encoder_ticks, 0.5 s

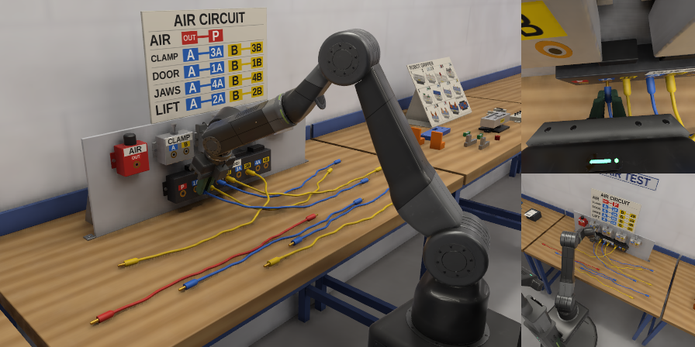R joints -25 40 75 -15 38 29, 694 187 70, 49 5 -87, 10 -99 0, 12. Torso joints 353. Base. Camera -362 846 555, 73 -59 -34, -64 -77 -1
1763,2500,2904,1873,2478,2379,12,353,0,0,2048

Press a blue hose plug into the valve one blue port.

1767,2516,2874,1879,2489,2368,0,353,0,0,2048
